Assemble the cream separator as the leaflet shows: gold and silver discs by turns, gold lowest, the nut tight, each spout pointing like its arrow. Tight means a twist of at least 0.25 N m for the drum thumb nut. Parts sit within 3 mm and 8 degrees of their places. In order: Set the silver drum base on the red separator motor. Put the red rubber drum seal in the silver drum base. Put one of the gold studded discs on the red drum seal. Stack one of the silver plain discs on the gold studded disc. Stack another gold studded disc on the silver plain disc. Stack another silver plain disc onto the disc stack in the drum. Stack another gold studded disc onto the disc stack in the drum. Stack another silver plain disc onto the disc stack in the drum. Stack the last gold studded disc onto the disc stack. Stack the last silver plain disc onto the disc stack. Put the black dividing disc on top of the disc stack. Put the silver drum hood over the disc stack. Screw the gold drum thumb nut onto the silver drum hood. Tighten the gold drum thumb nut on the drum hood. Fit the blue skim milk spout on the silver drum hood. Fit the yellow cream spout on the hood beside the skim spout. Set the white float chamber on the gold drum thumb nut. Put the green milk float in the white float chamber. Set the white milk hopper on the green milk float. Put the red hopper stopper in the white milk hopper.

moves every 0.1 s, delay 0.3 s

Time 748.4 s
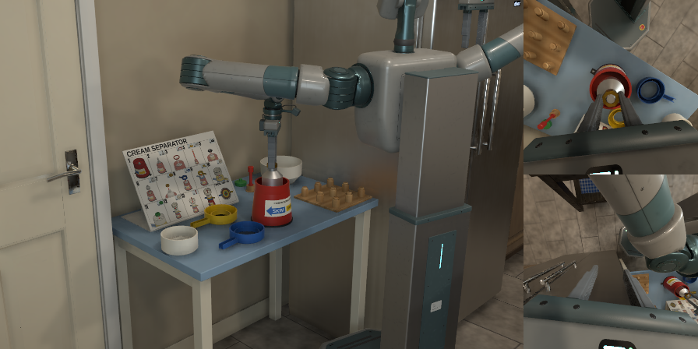C518 R683570810500600500414500449060e749535769 L506672784500600499478499402036e447579730

L500500499500557500500e501494502
L500500499500549500500
L500500499500539500500
L500500499500531500500
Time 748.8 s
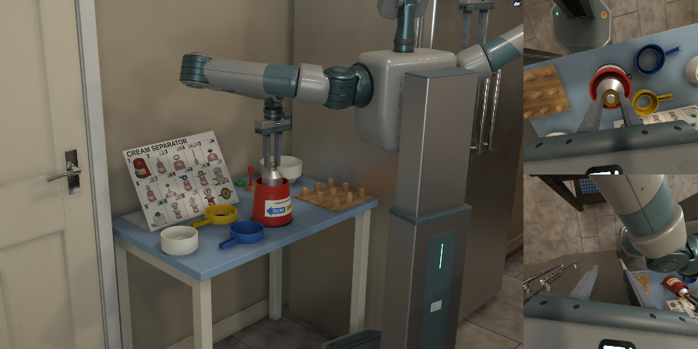C518 R683570810500600500414500449060e749535769 L506672784499600500418499443036e447578730

L500500499500523500500
L500500499500517500500
L500500499500511500500
hold
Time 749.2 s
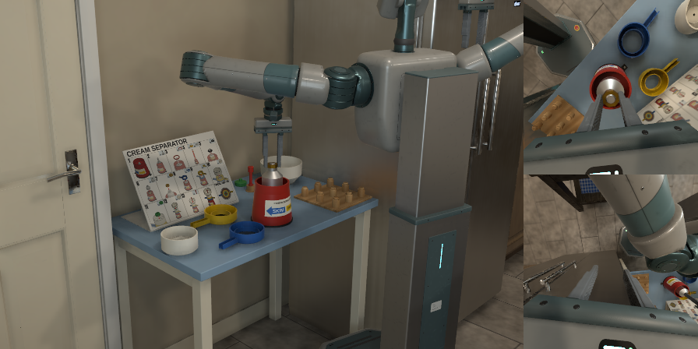C518 R683570810500600500414500449060e749535769 L506672784499600500401499489036e448577730

hold
hold
hold
L500499499500502500512
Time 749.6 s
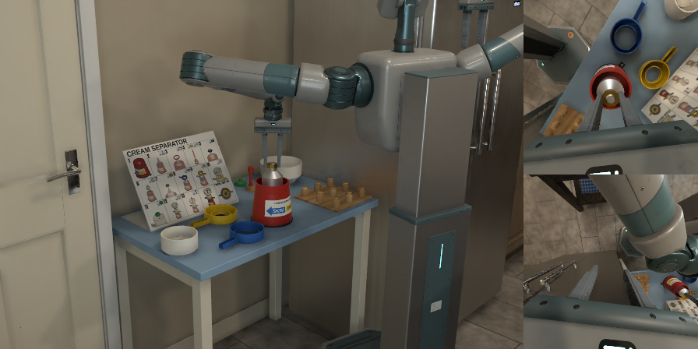C518 R683570810500600500414500449060e749535769 L506672784499600500400499503036e448576730

hold
hold
hold
L499493498
L497482497
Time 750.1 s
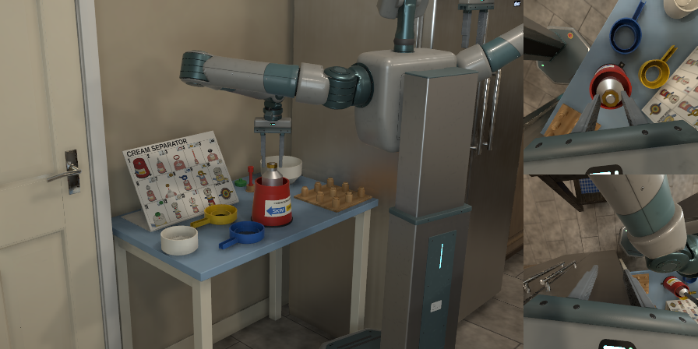C518 R683570810500600500414500449060e749535769 L506672784499600500400499504048e448576730

L487474491500500500540e500485475
L474473481500500500540
L463483469500500500540
L458498459500500500540
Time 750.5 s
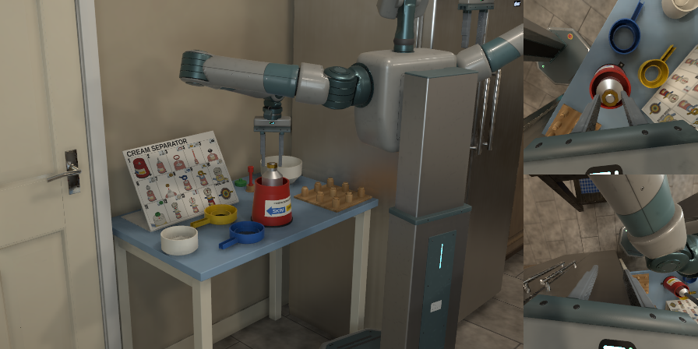C518 R682570810500600500414500449060e749535769 L506670784500600500400500505048e448575729

L460514452499500500538
L467527450
L476536450
L484543452
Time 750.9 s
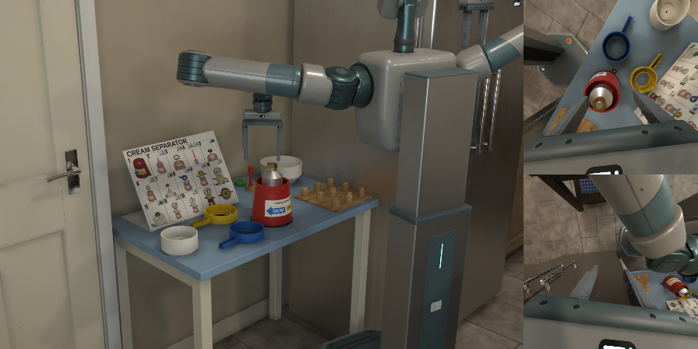C518 R683569809500600500414500449060e749535769 L494665774500600501400500505128e447577702

L490548455
L495551460
L498555465
L500558472
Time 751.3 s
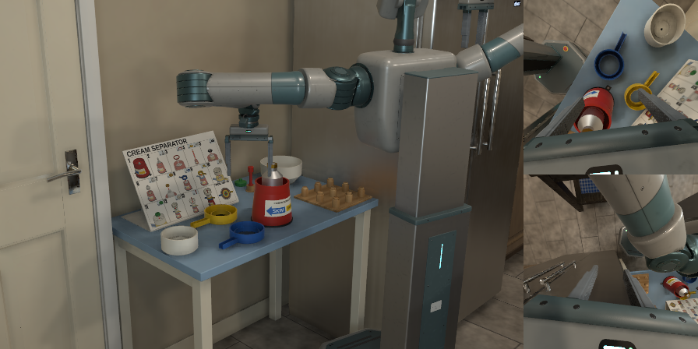C518 R682569809500600500414500449060e749535769 L486675759500600500400500505128e450585686

L501558479
L501553487e498516509
L501540492e498516509
L501524496
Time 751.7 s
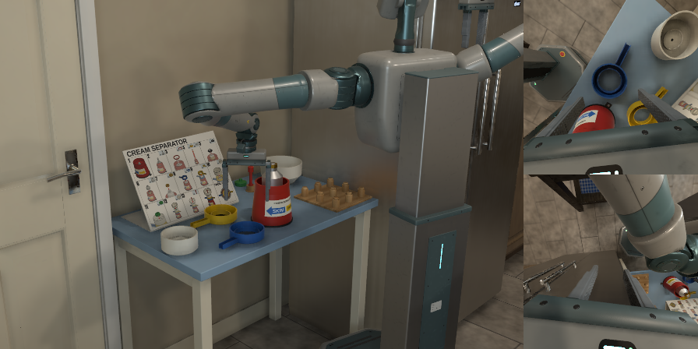C518 R682569809500600500414500449060e749535769 L484694747500600500400500505128e453592677

L501511498
hold
hold
hold
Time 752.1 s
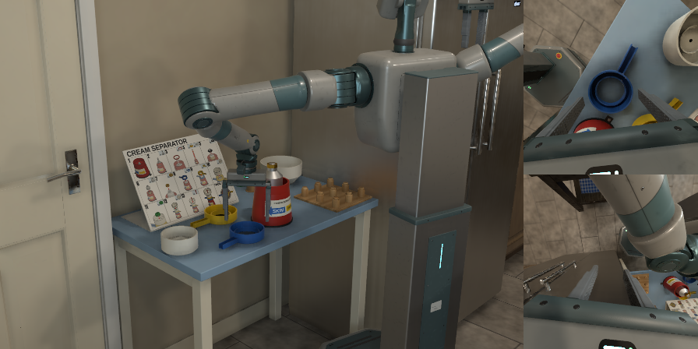C518 R682569809500600500414500449060e749535769 L484709744500600499400500505128e452596680

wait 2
L500511499
L500522499
L501530499
L501529500e497514514
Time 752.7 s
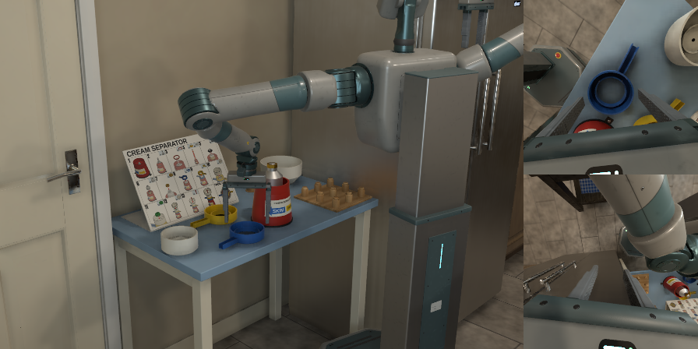C518 R682569809500600500414500449060e749535769 L484709744500600500400500505128e452597680

L501520500
hold
hold
L501499500501500501484
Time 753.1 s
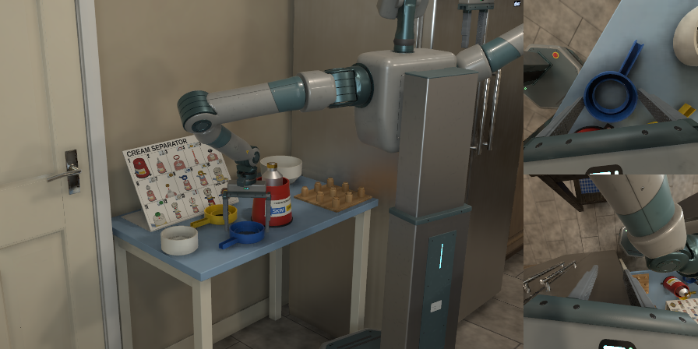C518 R682569809500600500414500449060e749535769 L484719744500600499400500505128e451600685

hold
hold
L500499499500500500500
L500498499
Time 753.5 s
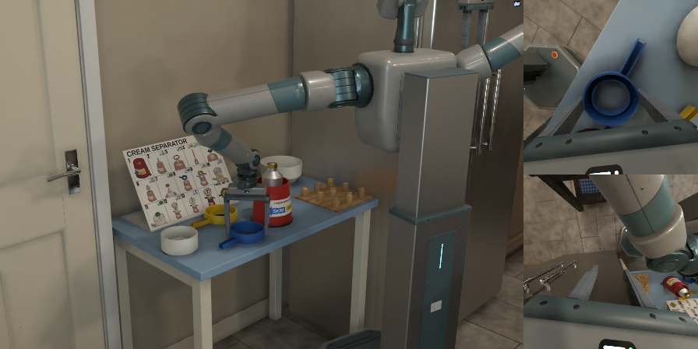C518 R682569809500600500414500449060e749535769 L484720744499600500400499505119e451602685

L500490499
L500478500500500500504
L500462502
L501449503
L501438507500501500500
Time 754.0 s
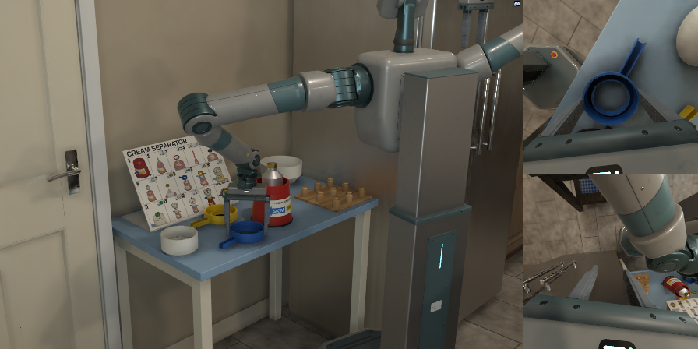C518 R682569809500600500414500449060e749535769 L484720744499600500400499505119e451601685

L501433510
L501432515500502500500
L501432520
L502435526499502500500
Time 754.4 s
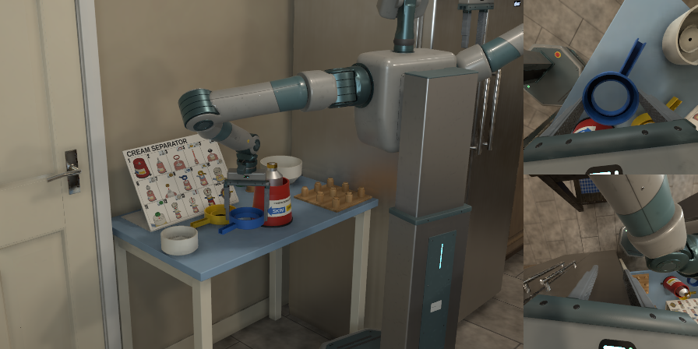C518 R682569809500600500414500449060e749535769 L484702745499600501400499505119e454595676

L504437532499503500500
Re500500499 L508442539499503500500e485484541
L513446544500503500500
L521454549500503500500
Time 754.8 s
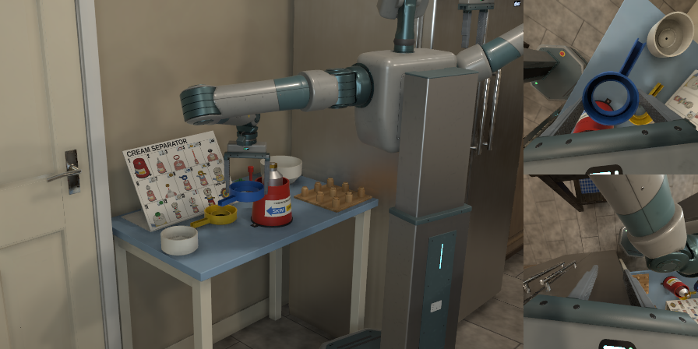C518 R682569809500600500414500449060e749535769 L484682751499600501400499507119e454592675

L529463551500504500500
L539478550500504500500
L545492546500504500500e494488584
L543508536500504500500
